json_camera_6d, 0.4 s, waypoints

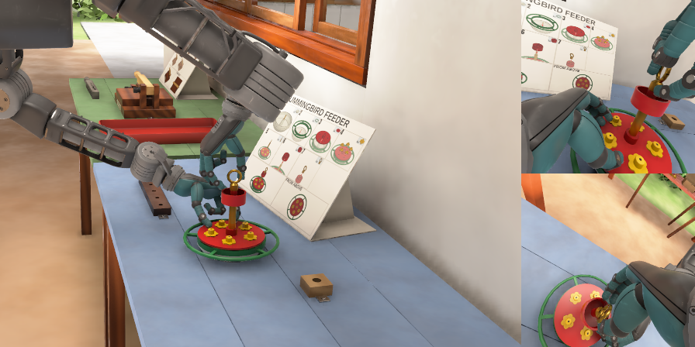R -67 11 1418, 27 88 39, -93 34 -13, 33, tips 11 22 125, 24 70 125, 6 70 125, -10 40 66. L -90 104 1493, 41 83 -39, -86 21 -46, 52, tips 16 -13 124, 24 -80 125, 6 -81 125, -10 -40 66. Base. Camera 640, 6 -94 -32
{"right": {"position": [-0.067, 0.011, 1.418], "rotation": [0.244, 0.326, -0.913, -0.932, 0.338, -0.128], "gripper": 0.033, "thumb": [0.011, 0.022, 0.125], "index": [0.024, 0.070, 0.125], "middle": [0.006, 0.070, 0.125], "ring": [-0.010, 0.040, 0.066]}, "left": {"position": [-0.090, 0.104, 1.493], "rotation": [0.304, -0.525, -0.795, -0.861, 0.205, -0.465], "gripper": 0.052, "thumb": [0.016, -0.013, 0.124], "index": [0.024, -0.080, 0.125], "middle": [0.006, -0.081, 0.125], "ring": [-0.010, -0.040, 0.066]}, "base": [0.000, 0.000, 0.000]}

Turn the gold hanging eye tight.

{"right": {"position": [-0.073, 0.018, 1.399], "rotation": [0.243, 0.325, -0.914, -0.933, 0.336, -0.129], "gripper": 0.035, "thumb": [0.016, 0.021, 0.125], "index": [0.024, 0.070, 0.125], "middle": [0.006, 0.070, 0.125], "ring": [-0.010, 0.040, 0.066]}, "left": {"position": [-0.097, 0.116, 1.493], "rotation": [0.317, -0.517, -0.795, -0.864, 0.188, -0.467], "gripper": 0.052, "thumb": [0.007, -0.012, 0.124], "index": [0.024, -0.081, 0.125], "middle": [0.003, -0.078, 0.126], "ring": [-0.010, -0.041, 0.066]}, "base": [0.000, 0.000, 0.000]}
